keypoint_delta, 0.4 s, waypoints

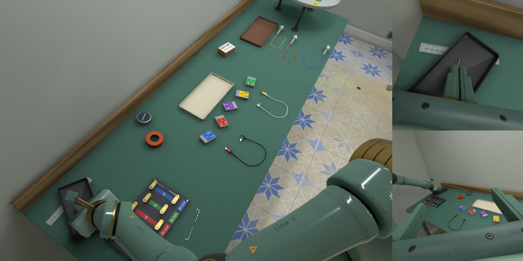R 582 394 602, -100 7 -6, -7 -6 100, 110. L -247 753 284, -63 68 37, 53 2 85, 1. Camera 778, 8 80 60, 100 -9 0

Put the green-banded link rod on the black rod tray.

R500500500 L500500500518502530482500471
